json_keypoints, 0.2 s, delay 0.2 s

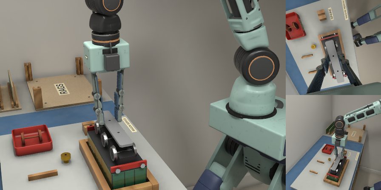R 480 -76 158, -1 0 -100, -97 26 1, 32. Base. Camera 938 696 568, -55 -75 -37, -81 59 0
{"arm": {"points": [481.1, -75.8, 278.3, 505.0, -82.5, 158.1, 455.2, -69.4, 158.5]}, "base": [0.0, 0.0, 0.000]}

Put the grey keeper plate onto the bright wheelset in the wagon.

{"arm": {"points": [481.0, -76.0, 275.2, 502.2, -81.8, 155.0, 458.0, -70.1, 155.3]}, "base": [-0.1, -0.2, 0.000]}
